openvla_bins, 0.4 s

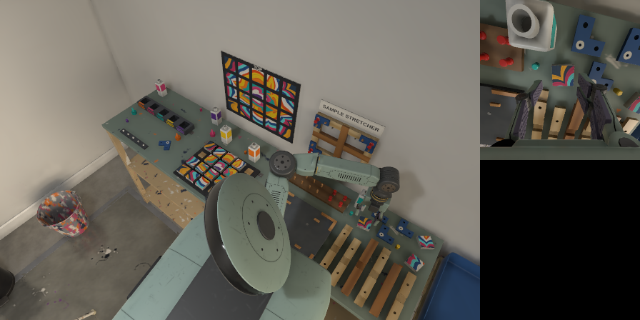R 515 224 1201, 3 64 77, 88 35 -33, 62. Base. Camera 1162, -4 -64 -77

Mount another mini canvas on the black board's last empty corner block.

132 142 143 128 127 127 132 128 128 128
